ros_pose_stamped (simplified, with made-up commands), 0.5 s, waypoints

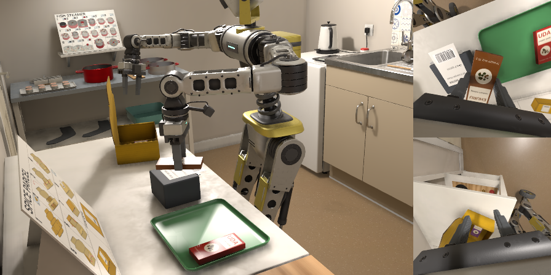R 456 -321 1023, 17 22 -96, -87 -44 -25, 51. L 417 426 994, 0 1 -100, 39 92 1, 50. Base. Camera 611 1445 1434, -24 -91 -34, -96 28 -6
right_pose: {position: {x: 0.4558, y: -0.3213, z: 1.0228}, orientation: {x: -0.847, y: 0.513, z: -0.015, w: 0.138}}
right_gripper: {position: 0.0510}
left_pose: {position: {x: 0.4175, y: 0.4257, z: 0.9938}, orientation: {x: 0.198, y: 0.980, z: 0.004, w: 0.000}}
left_gripper: {position: 0.0504}
base: {forward: 0.0000, left: 0.0000, turn_left: 0.000}

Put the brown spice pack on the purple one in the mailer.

right_pose: {position: {x: 0.4560, y: -0.3212, z: 1.0229}, orientation: {x: -0.848, y: 0.512, z: -0.014, w: 0.137}}
left_pose: {position: {x: 0.4475, y: 0.2657, z: 0.9898}, orientation: {x: 0.470, y: 0.883, z: 0.000, w: -0.001}}
left_gripper: {position: 0.0459}
